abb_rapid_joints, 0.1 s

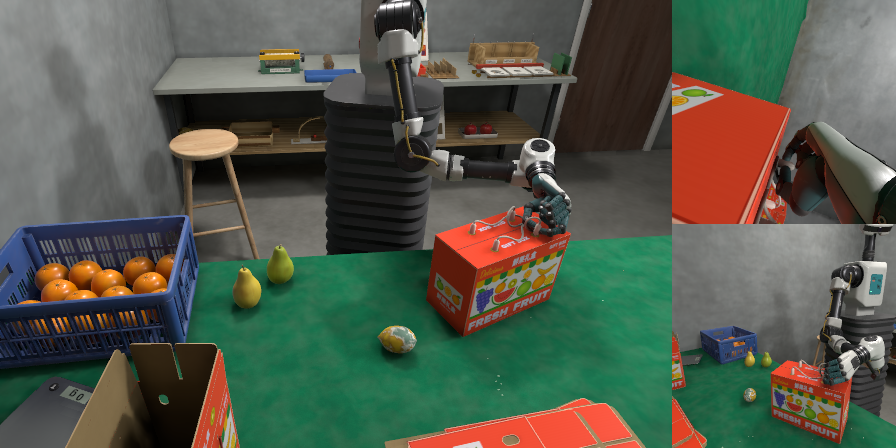R joints 9 19 83 -53 -84 14, 377 -536 210, -51 -75 -42, 81 -58 4, 0, tips 15 38 105, 18 59 108, 6 45 63, -10 43 56, -22 42 51. Torso joints 435. Base. Camera 128 -1456 781, -18 82 -55, 98 21 0
MoveAbsJ [8.9,19.2,82.6,-52.6,-83.8,13.8], vmax, fine, tool0;
g_MoveTo 0.0;
Set_thumb [15.2,37.6,105.2];
Set_index [18.3,58.5,107.9];
Set_middle [6.2,45.3,62.8];
Set_ring [-9.9,43.0,55.8];
Set_little [-21.7,41.7,50.7];
Set_torso [434.9];
Set_base [0.0,0.0,0.0];

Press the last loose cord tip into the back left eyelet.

MoveAbsJ [8.8,19.2,82.2,-52.5,-83.6,14.0], vmax, fine, tool0;
Set_thumb [19.8,53.8,95.5];
Set_index [21.3,42.3,97.6];
Set_middle [6.2,44.5,63.3];
Set_ring [-10.0,43.1,55.3];
Set_little [-21.1,41.1,51.1];
Set_base [0.2,0.1,0.0];
